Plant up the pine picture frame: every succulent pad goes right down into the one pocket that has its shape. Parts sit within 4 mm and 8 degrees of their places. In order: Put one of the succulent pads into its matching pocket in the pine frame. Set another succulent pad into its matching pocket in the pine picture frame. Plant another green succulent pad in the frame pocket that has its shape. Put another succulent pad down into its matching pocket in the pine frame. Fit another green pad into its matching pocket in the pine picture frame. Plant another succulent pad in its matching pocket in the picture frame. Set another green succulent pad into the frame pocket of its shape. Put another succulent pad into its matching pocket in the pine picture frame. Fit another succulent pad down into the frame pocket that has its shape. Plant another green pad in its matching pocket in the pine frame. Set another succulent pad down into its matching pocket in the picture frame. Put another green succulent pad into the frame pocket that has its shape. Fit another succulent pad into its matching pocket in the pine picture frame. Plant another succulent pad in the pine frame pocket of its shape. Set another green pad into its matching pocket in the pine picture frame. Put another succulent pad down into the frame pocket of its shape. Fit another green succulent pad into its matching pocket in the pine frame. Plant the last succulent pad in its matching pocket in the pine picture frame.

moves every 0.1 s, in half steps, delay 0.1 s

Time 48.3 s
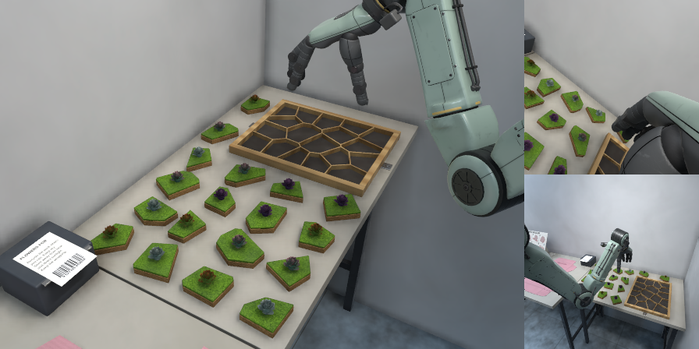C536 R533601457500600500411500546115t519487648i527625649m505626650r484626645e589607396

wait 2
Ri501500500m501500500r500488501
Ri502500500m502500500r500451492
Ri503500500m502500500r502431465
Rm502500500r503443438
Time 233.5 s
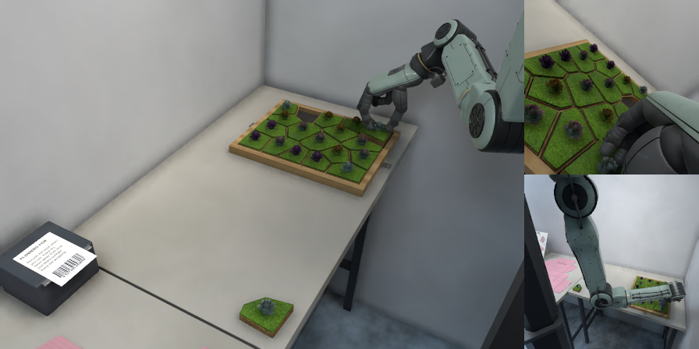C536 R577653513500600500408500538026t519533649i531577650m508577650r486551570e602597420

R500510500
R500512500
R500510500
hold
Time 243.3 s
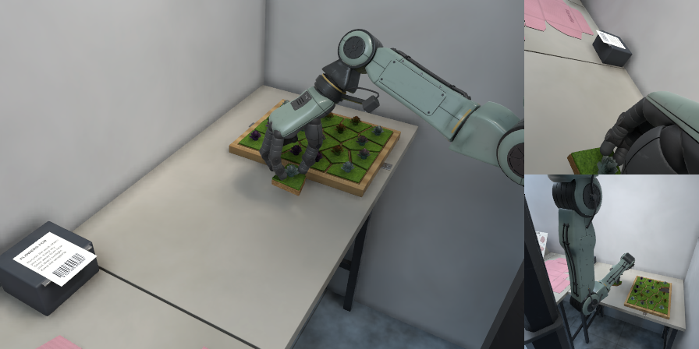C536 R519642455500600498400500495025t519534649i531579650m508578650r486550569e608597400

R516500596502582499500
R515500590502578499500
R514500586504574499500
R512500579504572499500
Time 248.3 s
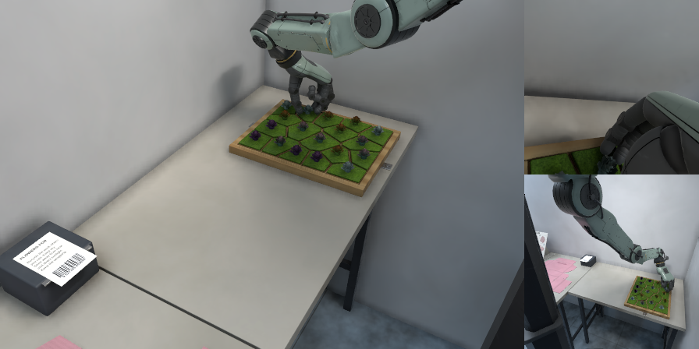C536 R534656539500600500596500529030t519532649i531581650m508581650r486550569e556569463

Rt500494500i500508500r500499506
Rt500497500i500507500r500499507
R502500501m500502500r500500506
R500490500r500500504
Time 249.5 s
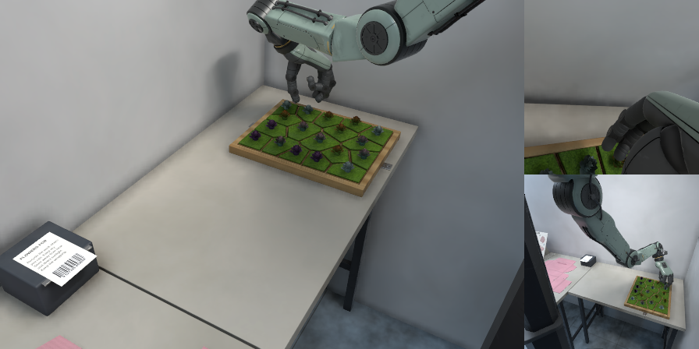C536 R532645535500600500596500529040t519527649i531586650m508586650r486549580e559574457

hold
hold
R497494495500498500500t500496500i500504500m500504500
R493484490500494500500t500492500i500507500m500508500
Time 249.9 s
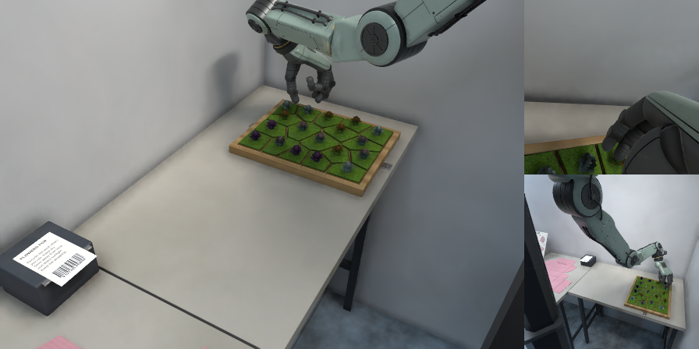C536 R532645534500600500595500530041t519526649i531587650m508587650r486549580e559575456

R481470473500480500500t500490500i500510500m500510500
R469460457500468500500t500489500i500510500m500510500
R463458441500458500500t500489500i500511500m500510500
R457458433500452500500t500490500i500509500m500509500
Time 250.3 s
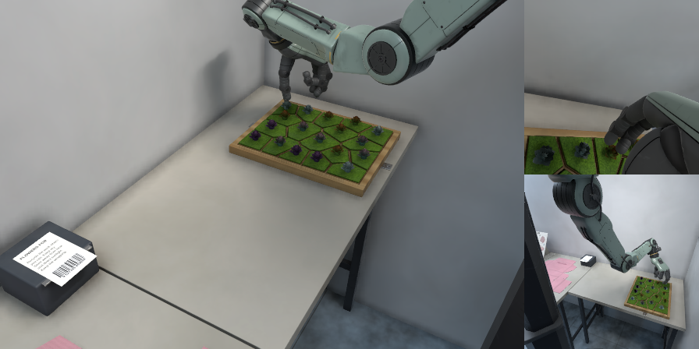C536 R525637526500600500586500550068t519513649i531600650m508600650r486549580e562582446

R455460426500446500500
R450462416500440500500
R447464405500434500500
R447470397500430500500
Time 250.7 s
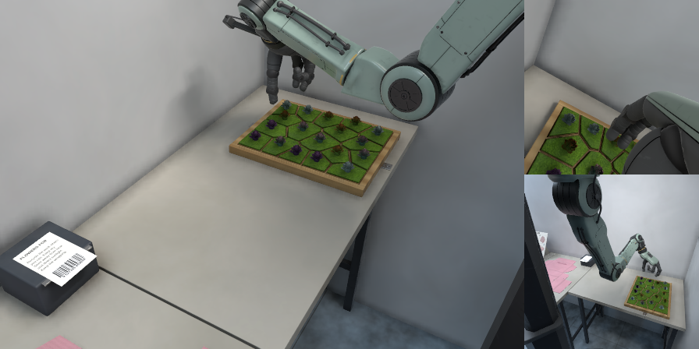C536 R513627505500600501550499587079t519507649i531605650m508605650r486549580e569590430

R448480393500428500500
R449492389498428499500
R452500388498428501500
R457502391498432501500
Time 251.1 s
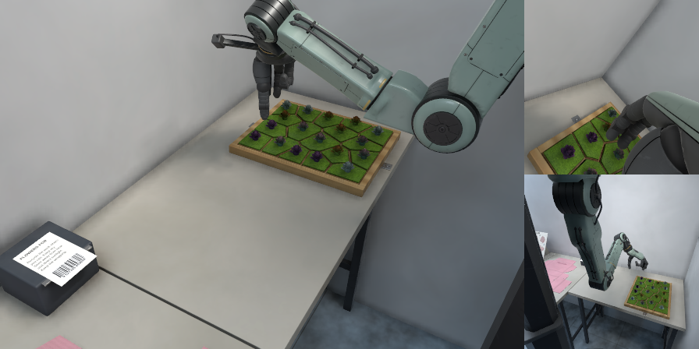C536 R503625483501600501504499600080t519507649i531605650m508605650r486549580e580595417

R463500399498438501500
R470500418498450501500
R478502439499464502500
R488502463499478502500
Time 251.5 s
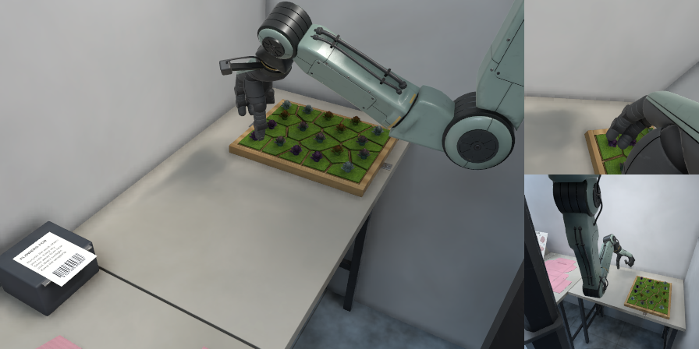C536 R497625465500600501467499594080t519507649i531605650m508605650r486549580e588597412

R494500484498490501500
R497500495498496499500
hold
hold
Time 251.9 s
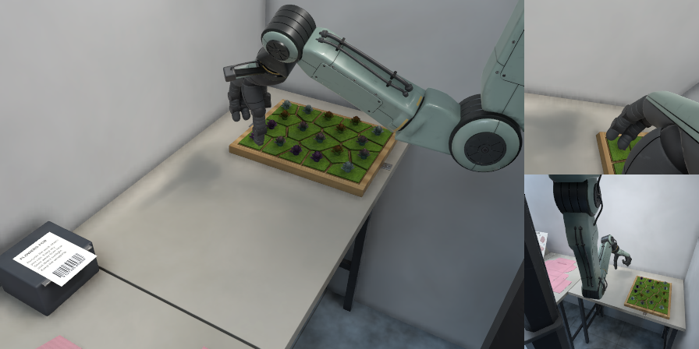C536 R496625463500600500462500593080t519507649i531605650m508605650r486549580e589597412

hold
hold
hold
hold
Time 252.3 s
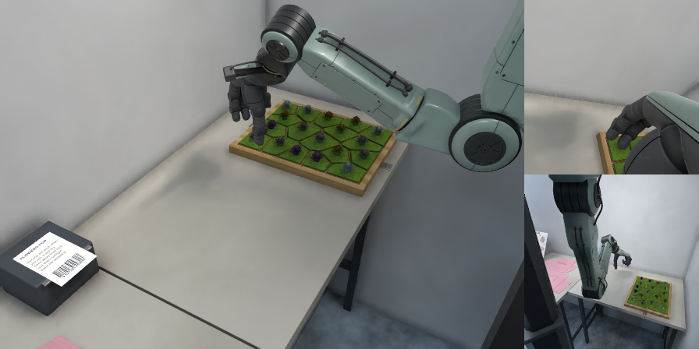C536 R496625463500600500462500593080t519507649i531605650m508605650r486549580e589597412

hold
hold
R501500498
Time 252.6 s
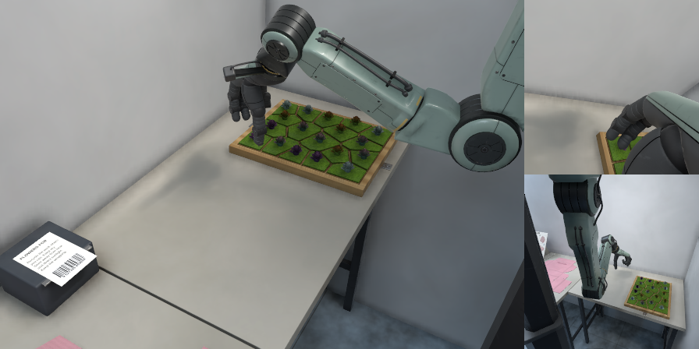C536 R496625463500600500462500593080t519507649i531605650m508605650r486549580e589597412

done
